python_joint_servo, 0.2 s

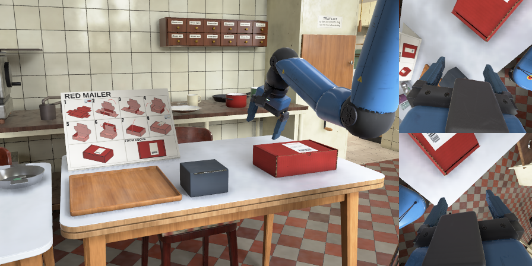R joints 8 -8 124 -3 -89 -59, 464 -281 947, 45 -12 -89, 67 -61 42, 94. L joints -15 9 105 0 -86 -65, 562 82 947, 45 -13 -88, -89 -19 -42, 94. Torso joints 736. Base. Camera -217 863 1165, 80 -56 -22, -57 -82 0
right.servo_j([0.136, -0.139, 2.171, -0.056, -1.552, -1.026])
right.gripper.move(0.094)
left.servo_j([-0.267, 0.153, 1.840, 0.006, -1.506, -1.142])
left.gripper.move(0.094)
torso.move(0.736)
base.move(0.000, 0.000, 0.000)

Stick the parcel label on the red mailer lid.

right.servo_j([0.143, -0.145, 2.175, -0.059, -1.548, -1.021])
left.servo_j([-0.267, 0.153, 1.839, 0.005, -1.506, -1.142])
